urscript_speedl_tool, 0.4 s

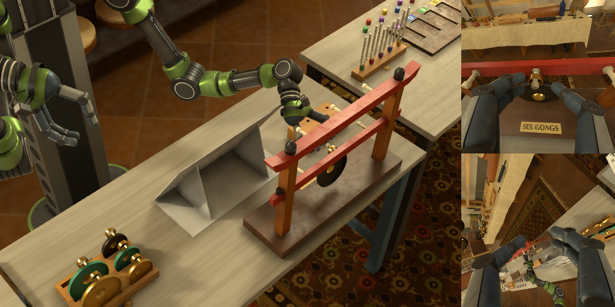R -282 877 899, 65 74 -19, -76 64 -10, 40, tips 0 -28 145, 12 28 147, -12 29 146. L 284 1357 1349, 67 41 -61, -72 18 -67, 42, tips 0 30 146, 12 -29 147, -12 -29 147. Base. Camera 1587, 1 72 69, 100 -1 0

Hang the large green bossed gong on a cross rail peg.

speedl(in_tool([0.000, 0.000, 0.000, 0.00, 0.00, 0.00]), a=5) # right
rq_move(175) # right
set_thumb([0.000, 0.000, 0.000]) # right
set_index([0.000, 0.000, 0.000]) # right
set_middle([0.000, 0.000, 0.000]) # right
speedl(in_tool([0.053, 0.215, -0.098, -0.09, -0.26, 0.03]), a=5) # left
rq_move(168) # left
set_thumb([0.000, 0.000, 0.000]) # left
set_index([0.000, 0.000, 0.000]) # left
set_middle([0.000, 0.000, 0.000]) # left
set_base([0.000, 0.000, 0.000])
